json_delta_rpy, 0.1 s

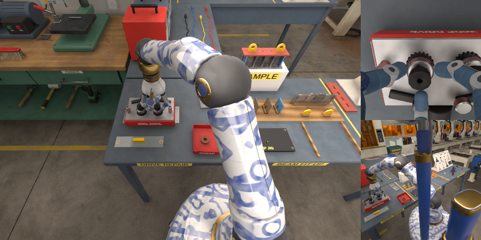R 482 344 957, -1 -1 -100, 35 94 -1, 38, tips 0 -27 147, 23 13 147, -23 14 146. Base. Camera 13 163 1522, 58 10 -81, 17 -99 0

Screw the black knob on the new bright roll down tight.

{"arm": {"position": {"x": 0.4, "y": 0.0, "z": 0.1}, "rotation": {"roll": 0.1, "pitch": 0.0, "yaw": 11.5}}}
